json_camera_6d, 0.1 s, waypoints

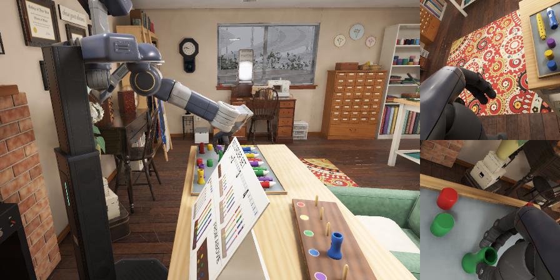R 56 60 1310, 0 96 29, -86 -14 49, 18, tips 15 28 124, 24 60 125, 6 62 126, -10 40 63, -21 39 57. L -291 -266 1472, 1 96 29, -91 13 -40, 49, tips 15 -15 124, 24 -79 125, 6 -79 125, -10 -40 66, -22 -39 59. Base. Camera 496, -1 -96 -29
{"right": {"position": [0.056, 0.060, 1.310], "rotation": [-0.507, 0.247, -0.826, -0.862, -0.143, 0.487], "gripper": 0.018, "thumb": [0.015, 0.028, 0.124], "index": [0.024, 0.060, 0.125], "middle": [0.006, 0.062, 0.126], "ring": [-0.010, 0.040, 0.063], "little": [-0.021, 0.039, 0.057]}, "left": {"position": [-0.291, -0.266, 1.472], "rotation": [0.424, 0.257, -0.868, -0.905, 0.130, -0.404], "gripper": 0.049, "thumb": [0.015, -0.015, 0.124], "index": [0.024, -0.079, 0.125], "middle": [0.006, -0.079, 0.125], "ring": [-0.010, -0.040, 0.066], "little": [-0.022, -0.039, 0.059]}, "base": [0.000, 0.000, 0.000]}

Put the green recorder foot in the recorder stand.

{"right": {"position": [0.056, 0.052, 1.308], "rotation": [-0.501, 0.245, -0.830, -0.865, -0.145, 0.480], "gripper": 0.003, "thumb": [0.017, 0.046, 0.119], "index": [0.022, 0.052, 0.123], "middle": [0.005, 0.053, 0.122], "ring": [-0.010, 0.040, 0.061], "little": [-0.020, 0.039, 0.055]}, "left": {"position": [-0.291, -0.266, 1.472], "rotation": [0.426, 0.258, -0.867, -0.905, 0.127, -0.407], "gripper": 0.049, "thumb": [0.015, -0.015, 0.124], "index": [0.024, -0.080, 0.125], "middle": [0.007, -0.079, 0.125], "ring": [-0.009, -0.040, 0.066], "little": [-0.021, -0.039, 0.059]}, "base": [0.000, 0.000, 0.000]}
